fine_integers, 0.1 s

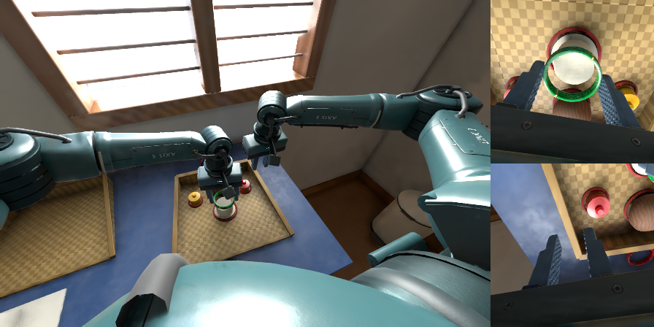R 457 -217 133, 17 0 -99, 1 100 0, 28. L 418 -84 76, -1 -1 -100, 24 97 -1, 63. Base. Camera 105 -30 536, 66 -26 -71, -37 -93 0
45693,-21682,13271,117,29693,58,2763,41816,-8366,7572,-3803,-31125,126,6313,0,0,0

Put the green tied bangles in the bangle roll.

45703,-21684,13264,120,29695,56,2763,41856,-8043,6471,-3761,-30936,253,5980,-6,16,0
